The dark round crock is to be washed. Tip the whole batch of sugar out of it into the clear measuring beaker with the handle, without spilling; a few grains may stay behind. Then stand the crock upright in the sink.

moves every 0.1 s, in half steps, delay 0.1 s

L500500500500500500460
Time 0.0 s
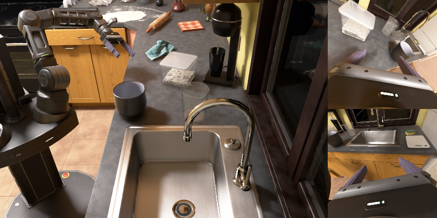C537 R357670376587546517524490404110e277600436 L446670596561548437448464423110e338621590

L506496495503500500460
L515490486504500502460
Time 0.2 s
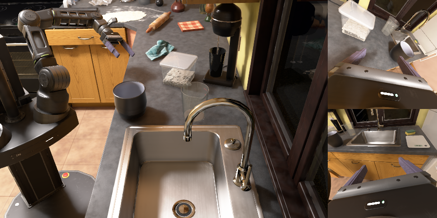C537 R357670376587546517524490404110e277600436 L446670596561548437448464423110e338621590

L528482471511498504500
L542474456518498507500
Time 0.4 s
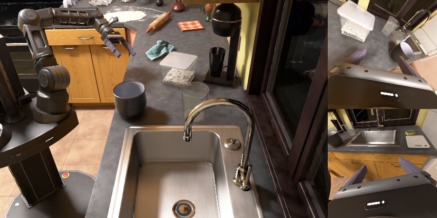C537 R357670376587546517524490404110e277600436 L450668593561551439449466421101e340617588

L549470438523496510460
L551474424524496512460e521446449
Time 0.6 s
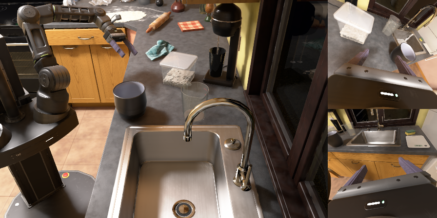C537 R357670376587546517524490404110e277600437 L454666588559557443450470419088e341614586

L542484413526496511500e515454446
L530492407526496511500e507460440
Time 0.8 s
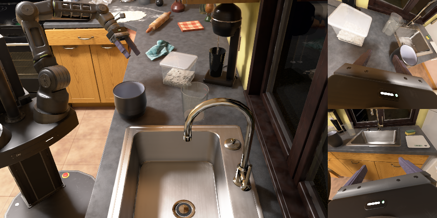C537 R357670376587546517524490404110e277600437 L459663579557565450453476415070e344607580

L514500402527496512500e498466434
L500506400527496510500
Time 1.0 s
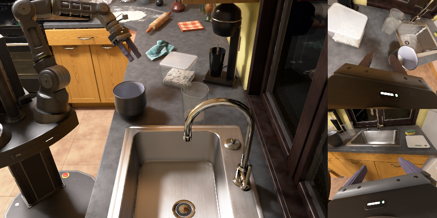C537 R357670376587546517524490404110e277600437 L462663568555572458456483412052e345603573

L486510405524496509500
L478510414523496510500
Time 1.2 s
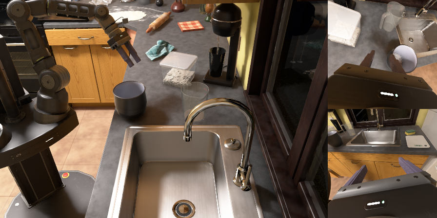C537 R357670376587546517524490404110e277600437 L461664557552579467458491410052e344600565

L476508435518496507500
L482504459511498504500
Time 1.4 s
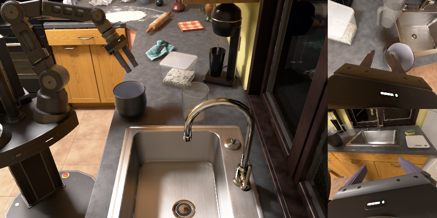C537 R357670376587546517524490404110e277600437 L459665549550583476460497408052e342598558

L489502478505500504500
R501498502 L497500492
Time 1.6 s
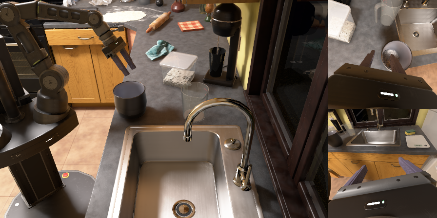C537 R357670376587546517524490404110e277600437 L457666545549585479461500408052e340598554

hold
hold
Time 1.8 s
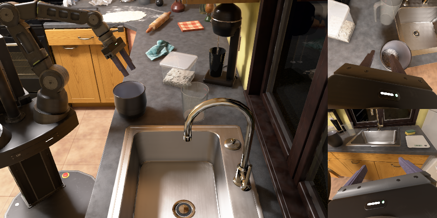C537 R357670376587546517524490404110e277600437 L457666544549585479461500408052e340598553

hold
hold
L506514498
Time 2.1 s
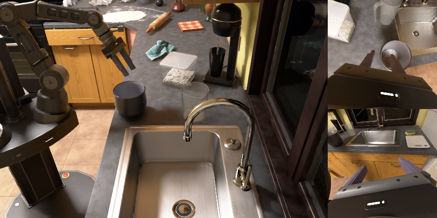C537 R357670376587546517524490404110e277600436 L457666544549585479461500408052e340598554

L512532496
L521552492
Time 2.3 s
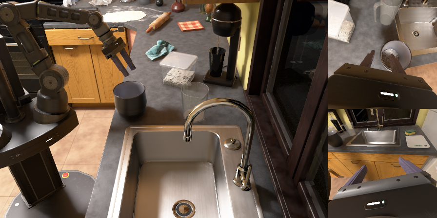C537 R357670376587546517524490404110e277600436 L458668544549585479461500408052e342597554

L527568490
L529574488
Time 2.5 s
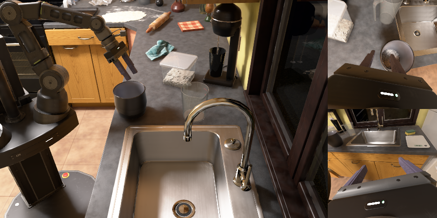C537 R357670376587546517524490404110e277600436 L459673543548585479461500408052e344596554

L527570490502500499468
L524560492
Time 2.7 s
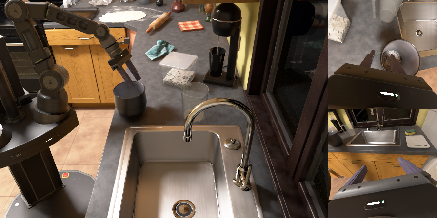C537 R357670376587546517524490404110e277600436 L463683541548585479461500408052e354593556

L518548494
L512534496499498498500
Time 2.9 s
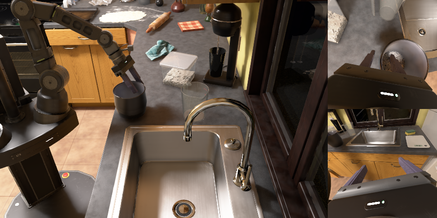C537 R357670376587546517524490404110e277600436 L465688541548585479460500408052e357593556

L508520497
L504508499
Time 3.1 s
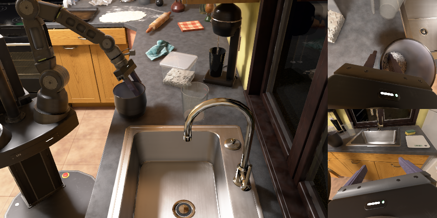C537 R357670376587546517524490404110e277600436 L467692540549585479461500408035e360592557

hold
hold
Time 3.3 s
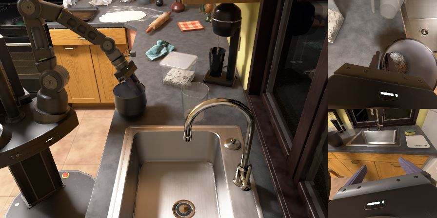C537 R357670376587546517524490404110e277600436 L467693540549585479461500408020e362592557

L498500501500500500480
L498500501
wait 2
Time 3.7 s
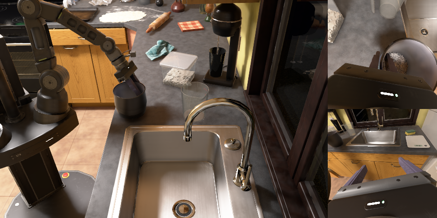C537 R357670376587546517524490404110e277600436 L467693540549585479461500408020e362592557

hold
hold
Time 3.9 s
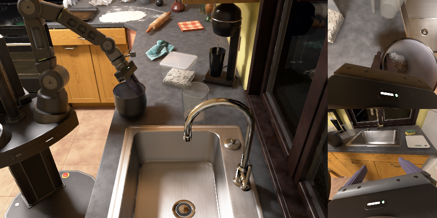C537 R357670376587546517524490404110e277600436 L467693540549585479461500408013e362592557

L500498500
L500492500e496502511
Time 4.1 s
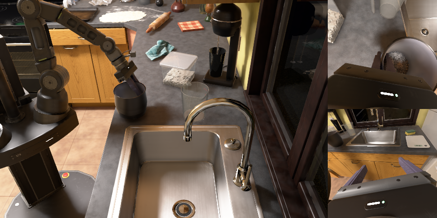C537 R357670376587546517524490404110e277600436 L467693540549585480461501408013e362592557

L500480500e489502508
L500458500
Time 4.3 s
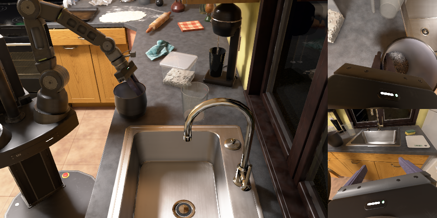C537 R357670376587546517524490404110e277600436 L467693540549585481461501408013e361592557

L498438501
L498418501
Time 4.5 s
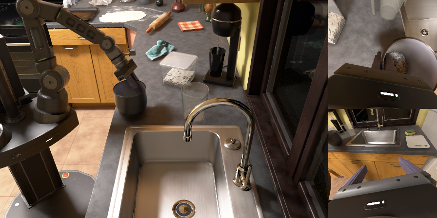C537 R357670376587546517524490404110e277600436 L468690540549585480461501408013e359592557

L498416501
L498434501
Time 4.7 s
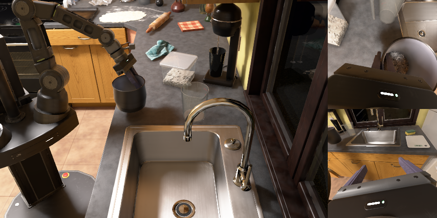C537 R357670376587546517524490404110e277600436 L467681540549585480461501408013e355593556

L500458500
L500478500
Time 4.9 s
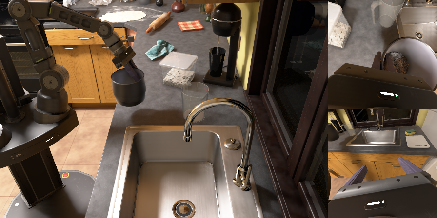C537 R357670376587546517524490404110e277600436 L467673540549585480461501408012e352593555

hold
hold
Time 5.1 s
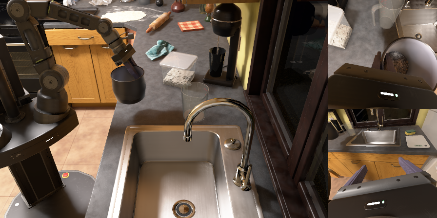C537 R357670376587546517524490404110e277600436 L467672540549585481461501408012e352593554

hold
L507482500497504500500
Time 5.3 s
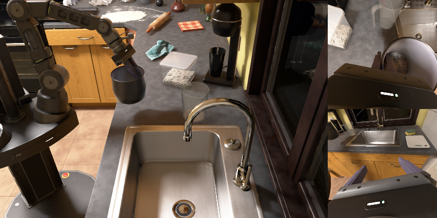C537 R357670376587546517524490404110e277600436 L467672540550585481461502408012e352593554

L516468498502506496500
L535448496508508491500
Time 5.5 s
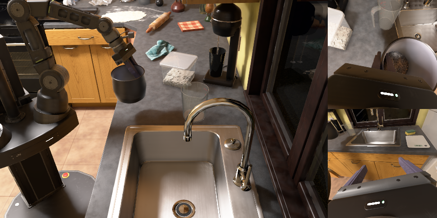C537 R357670376587546517524490404110e277600436 L469670540550584480459503409012e352593555

L548432494513514488500
L564420492518516484500
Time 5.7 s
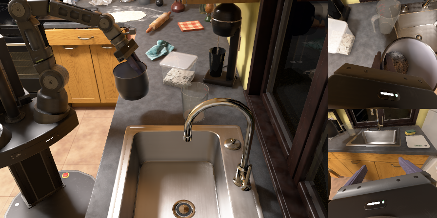C537 R357670376587546517524490404110e277600436 L474664539553583483456510411012e354593554

L574418492520518480500
L581420491520520480500
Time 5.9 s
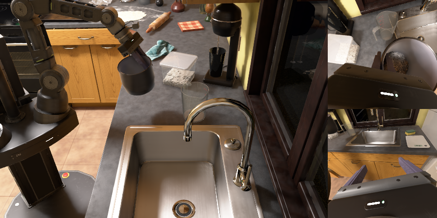C537 R357670376587546517524490404110e277600436 L481655538557581487451521415012e357592554

L586426491519520478500
L588432491519520478500
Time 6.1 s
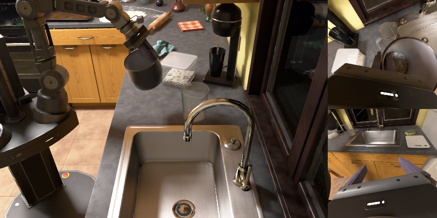C537 R357670376587546517524490404110e277600436 L491647537562577489446532422012e363591553

L591438491520520477500
L596444491520520477500
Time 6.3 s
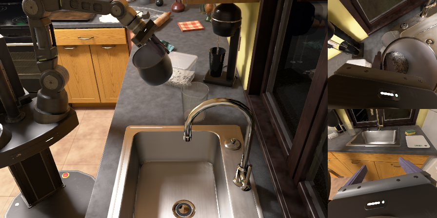C537 R357670376587546517524490404110e277600436 L501641536568573490444543429012e369591554

L594450489520520477500
L594458489520520477500
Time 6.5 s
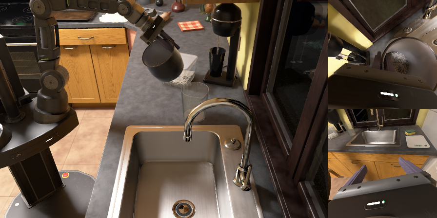C537 R357670376587546517524490404110e277600436 L515634535575566491443556440012e380591554

L593464487520520477500
L592470486520520477500
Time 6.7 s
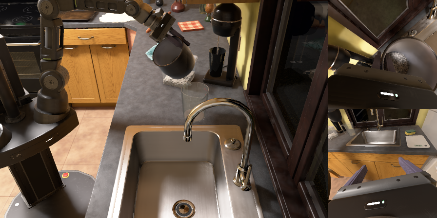C537 R357670376587546517524490404110e277600436 L523632534578562491444564448012e384592554

L589474485520520477500
L582480486520522477500
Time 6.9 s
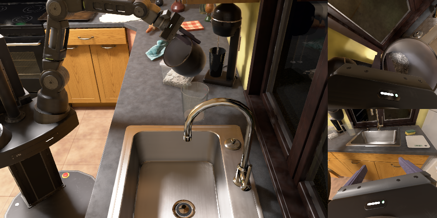C537 R357670376587546517524490404110e277600436 L534630532582556490446573458012e392593554

L575486483520522477500
L567492479521520474500
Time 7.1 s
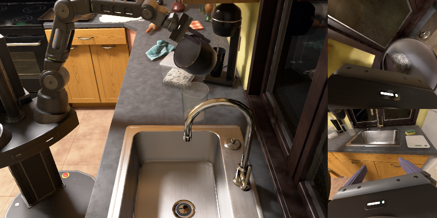C537 R357670376587546517524490404110e277600436 L543628530586549487449580468012e399596553

L559498478521520474500
L546504475521520474500
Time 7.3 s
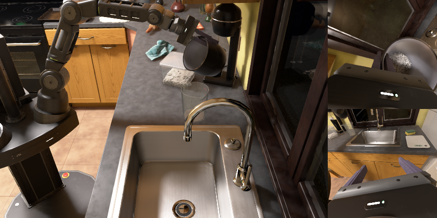C537 R357670376587546517524490404110e277600436 L551629528589542484455587479012e405598553

L537508472521520474500
L520512470521518474500
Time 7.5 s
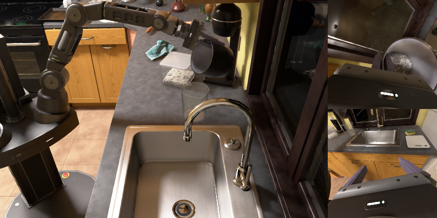C537 R357670376587546517524490404110e277600437 L557630525592535480463592489012e410601553

L506514471519518476500
L488510471518516474500
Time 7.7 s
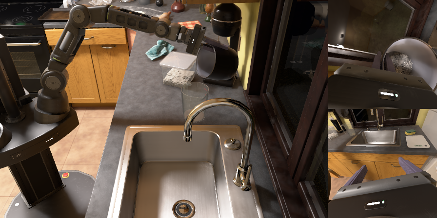C537 R357670376587546517524490404110e277600437 L559633520593526474473596501012e414604556

L478502477517510472500
L466494475512508473500
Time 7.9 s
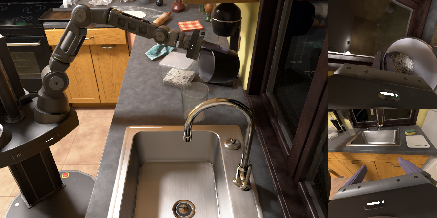C537 R357670376587546517524490404110e277600437 L558634518594520472481598506012e413604558

L461488482511506474500
L466488491509502478500e482486489
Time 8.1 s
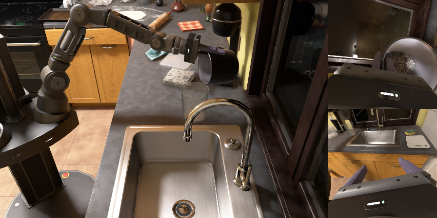C537 R357670376587546517524490404110e277600437 L554634516595511471491599510012e412604559

L472488493506500481500
L480488493504502485500
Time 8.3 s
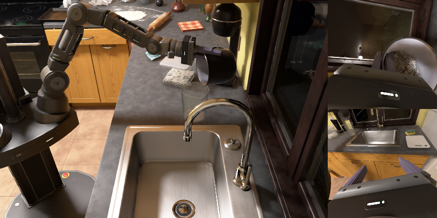C537 R357670376587546517524490404110e277600437 L551633515595505470499599513012e410602558

L486490498503502490500
L493492500504500495500
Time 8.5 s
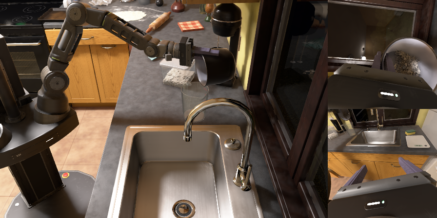C537 R357670376587546517524490404110e277600437 L550633514595501470503599514012e409601558

L496494501
hold
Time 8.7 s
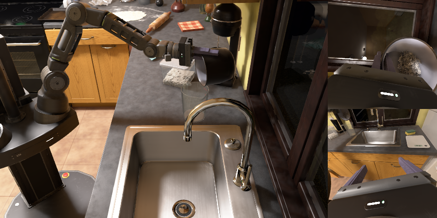C537 R357670376587546517524490404110e277600437 L549633514595501470504599515012e409601557

hold
L497494502500500497500
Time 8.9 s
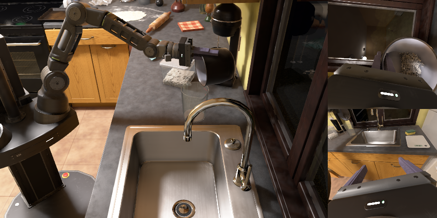C537 R357670376587546517524490404110e277600437 L549633514595501470504599515012e408601557

hold
hold
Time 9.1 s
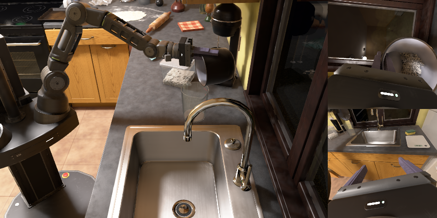C537 R357670376587546517524490404110e277600437 L549633514595501470504599515012e409601557

hold
hold
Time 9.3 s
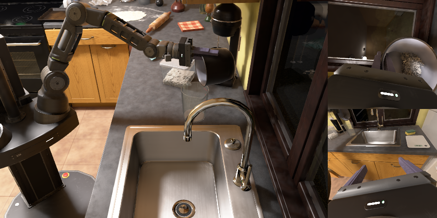C537 R357670376587546517524490404110e277600437 L549633514595501470504599515012e409601557

hold
hold
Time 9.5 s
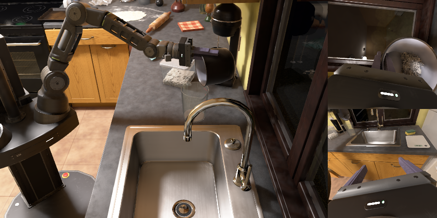C537 R357670376587546517524490404110e277600437 L549633514595501470504599515012e409601557

hold
hold
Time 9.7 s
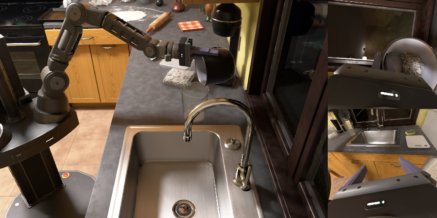C537 R357670376587546517524490404110e277600437 L549633514595501470504599515012e409601557

hold
L494494499502500496500
L489494498502500493500
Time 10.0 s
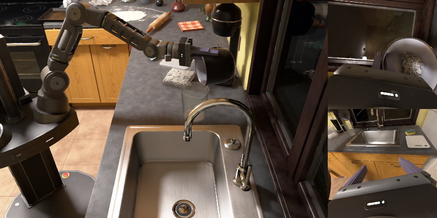C537 R357670376587546517524490404110e277600437 L549633514595500470504599515012e409601557

L483494498503502488500
L479494496505502484500
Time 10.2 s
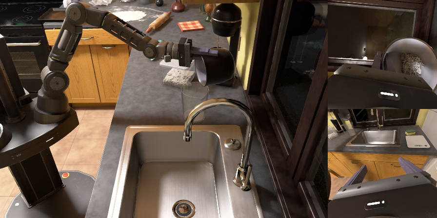C537 R357670376587546517524490404110e277600437 L548633514595499470505599515012e408601557

L478494497505500484500
L475494496505500484500
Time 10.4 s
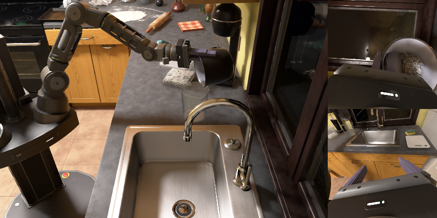C537 R357670376587546517524490404110e277600437 L546633513595494469511598516012e408601557

L476494495507502482500
L478494497505502484500
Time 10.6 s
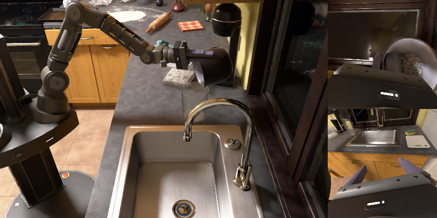C537 R357670376587546517524490404110e277600437 L544633513595490469516597518012e408601557

L480494497504500485500
L482494496504500485500
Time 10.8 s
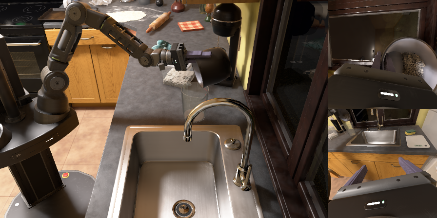C537 R357670376587546517524490404110e277600437 L542633513594485469522596520012e408601558

L485494496505502486500
L483494498503502488500
